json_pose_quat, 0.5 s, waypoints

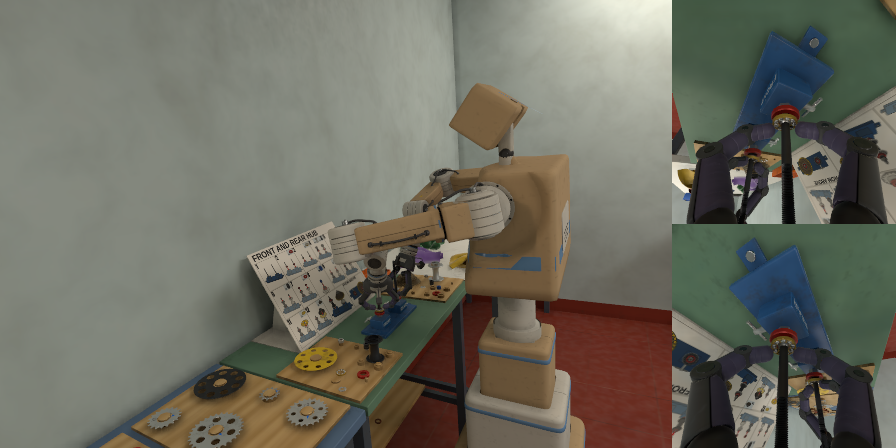R 405 -53 872, 22 38 -90, -86 50 0, 20, tips 0 -19 130, 0 17 131. L 405 69 870, 22 -38 -90, 87 50 0, 20, tips 0 20 130, 0 -17 131. Base. Camera -198 1174 1426, 54 -81 -20, -84 -53 -11
{"right": {"position": [0.405, -0.053, 0.872], "rotation": [0.195, -0.487, 0.844, 0.110], "gripper": 0.020, "thumb": [0.000, -0.019, 0.130], "index": [0.000, 0.017, 0.131]}, "left": {"position": [0.405, 0.069, 0.870], "rotation": [0.196, 0.487, 0.844, -0.112], "gripper": 0.020, "thumb": [0.000, 0.020, 0.130], "index": [0.000, -0.017, 0.131]}, "base": [0.000, 0.000, 0.000]}

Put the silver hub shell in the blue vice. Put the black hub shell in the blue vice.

{"right": {"gripper": 0.031, "thumb": [0.000, -0.026, 0.130], "index": [0.000, 0.024, 0.131]}, "left": {"position": [0.405, 0.069, 0.871], "gripper": 0.031, "thumb": [0.000, 0.026, 0.130], "index": [0.000, -0.023, 0.131]}}
